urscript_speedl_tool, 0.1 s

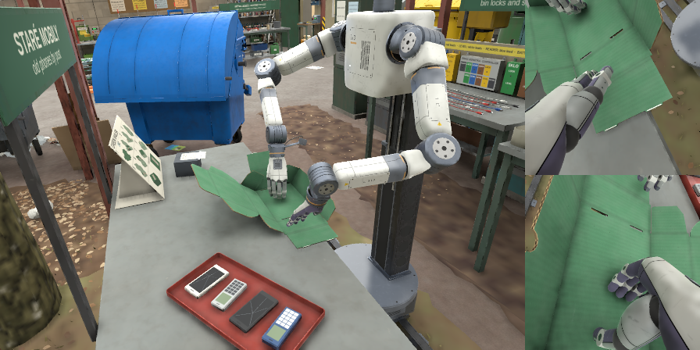R 37 675 1207, 1 97 23, -4 23 -97, 51, tips 15 14 125, 20 80 125, 4 80 125, -13 81 122, -28 83 109. L 126 649 870, 12 96 -25, 42 -27 -86, 29, tips 55 -104 74, 26 -143 97, 4 -153 102, -18 -144 97, -39 -120 89. Base. Camera 1499, -3 45 89, 100 6 0

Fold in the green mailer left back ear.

speedl(in_tool([0.000, 0.000, 0.000, 0.00, 0.00, 0.00]), a=5) # right
rq_move(115) # right
set_thumb([0.000, 0.000, 0.000]) # right
set_index([0.009, 0.001, 0.006]) # right
set_middle([0.000, 0.000, 0.000]) # right
set_ring([0.000, 0.000, 0.000]) # right
set_little([0.000, 0.000, 0.000]) # right
speedl(in_tool([-0.200, 0.003, 0.024, 0.03, -0.04, 0.12]), a=5) # left
rq_move(178) # left
set_thumb([0.000, 0.000, 0.000]) # left
set_index([0.000, 0.000, 0.000]) # left
set_middle([0.000, 0.000, 0.000]) # left
set_ring([0.000, 0.000, 0.000]) # left
set_little([0.000, 0.000, 0.000]) # left
set_base([0.000, 0.000, 0.00])
